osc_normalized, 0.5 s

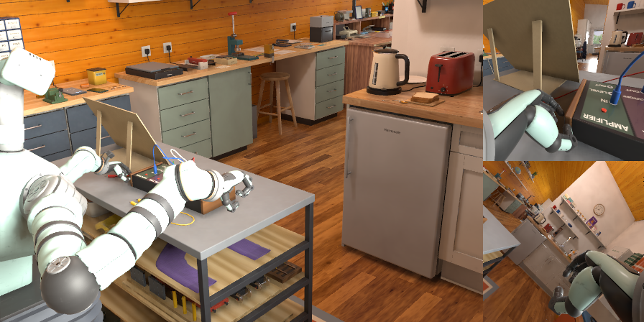R 390 -460 250, 50 1 -87, 87 0 50, 12, tips 14 22 90, 14 56 91, 6 37 62. L 571 325 30, 52 -47 -72, -67 -74 0, 9, tips 14 -24 89, 15 -55 90, 5 -36 59. Base. Camera -337 -1235 748, 64 68 -35, 72 -69 -4

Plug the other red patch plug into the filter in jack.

[-0.002, 0.003, 0.002, 0.000, 0.000, 0.000, 0.69, 0.000, 0.000, 0.000, 0.000, 0.000, 0.000, 0.000, 0.000, 0.000, -0.031, 0.190, 0.105, 0.214, 0.207, -0.012, 0.71, -0.005, 0.022, 0.007, -0.001, -0.017, 0.009, 0.000, 0.000, 0.015, 0.000, 0.000, 0.000]
